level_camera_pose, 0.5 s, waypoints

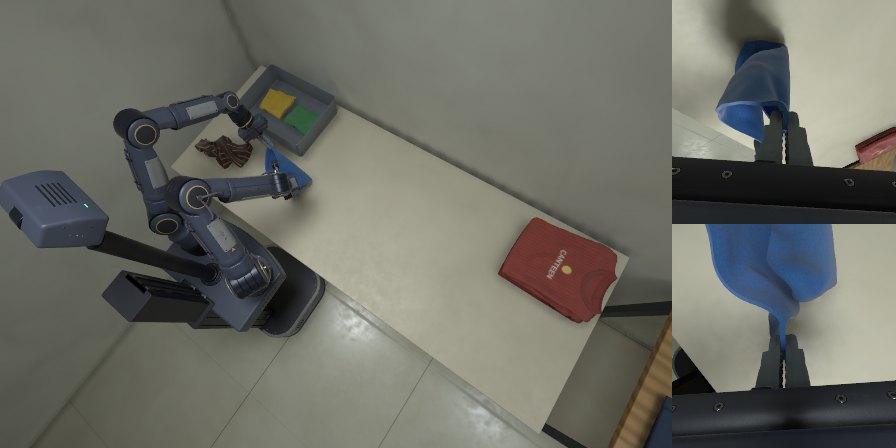R -344 1139 526, -13 93 34, 93 0 38, 3. L -402 1053 688, 43 87 -25, 88 -33 35, 3. Base. Camera 1341, -12 94 31, 99 13 0
R414785381487593534593500538003 L399763422543587475588467535003 B500500500

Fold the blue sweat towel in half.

R424771380483595527584500554003 L402756418536590477583481553003
